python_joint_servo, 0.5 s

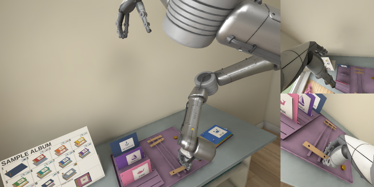R joints 78 2 -98 72 -127 90 -45, 523 93 20, 0 0 -100, 76 -65 0, 15, tips 16 35 134, 25 66 135, 7 66 136, -11 61 131. L joints 113 43 -58 79 80 -101 59, 691 76 706, 0 0 -100, -100 0 0, 104, tips 9 10 133, 25 -112 135, 6 -113 135, -11 -113 131. Torso joints 809. Base. Camera 379 609 690, 51 -77 -38, -86 -48 -18
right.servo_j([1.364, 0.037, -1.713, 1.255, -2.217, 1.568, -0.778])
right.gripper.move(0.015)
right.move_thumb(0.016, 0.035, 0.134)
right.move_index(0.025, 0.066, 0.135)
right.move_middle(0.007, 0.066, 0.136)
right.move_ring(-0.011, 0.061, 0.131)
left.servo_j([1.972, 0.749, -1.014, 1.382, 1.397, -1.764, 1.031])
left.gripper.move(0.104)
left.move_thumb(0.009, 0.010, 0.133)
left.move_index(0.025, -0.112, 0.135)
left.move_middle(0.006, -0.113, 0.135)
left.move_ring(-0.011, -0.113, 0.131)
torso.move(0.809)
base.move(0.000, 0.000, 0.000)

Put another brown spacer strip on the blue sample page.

right.servo_j([1.404, 0.082, -1.661, 1.340, -2.185, 1.645, -0.754])
right.gripper.move(0.000)
right.move_thumb(0.019, 0.056, 0.127)
right.move_index(0.024, 0.056, 0.132)
right.move_middle(0.006, 0.058, 0.133)
left.servo_j([1.972, 0.750, -1.013, 1.384, 1.397, -1.765, 1.032])
